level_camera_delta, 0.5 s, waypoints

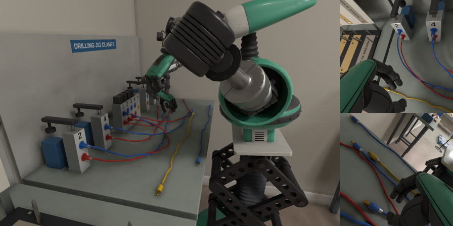R -11 392 1084, 4 99 10, 100 -3 -6, 24, tips 15 27 124, 24 66 125, 7 66 125, -10 40 66, -22 40 59. L -31 184 691, 20 96 19, 84 -27 47, 25, tips 15 -27 124, 24 -66 125, 6 -67 125, -10 -40 66, -22 -39 60. Base. Camera 1310, 0 35 94, 100 0 0

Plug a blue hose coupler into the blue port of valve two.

R505541517499503500501t500500500i499500500m500500500r500500500l500500499 L500500501500500500499t500500500i500499500r500500500l500500500 B500500500
